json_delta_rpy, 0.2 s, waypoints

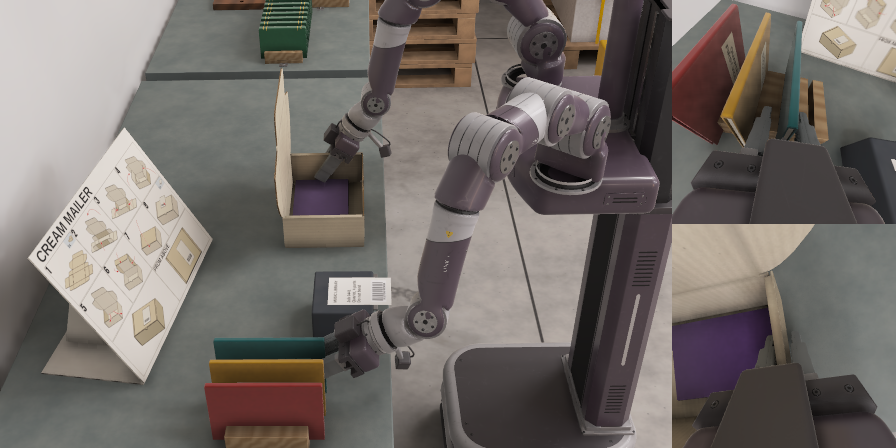R 523 -150 30, 56 0 -83, 0 -100 -1, 22. L 528 515 76, 87 -2 -50, -1 -100 1, 36. Base. Camera 439 1548 1103, 3 -81 -58, -100 -1 -3

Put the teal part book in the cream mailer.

{"right": {"position": {"x": -0.9, "y": -0.2, "z": -7.0}, "rotation": {"roll": -0.4, "pitch": 0.0, "yaw": -0.1}}, "left": {"position": {"x": 0.6, "y": -0.1, "z": 0.0}, "rotation": {"roll": 0.2, "pitch": 0.1, "yaw": 0.1}, "grip": 0.00}, "base": {"forward": -0.1, "left": 0.2, "turn_left": 0.0}}
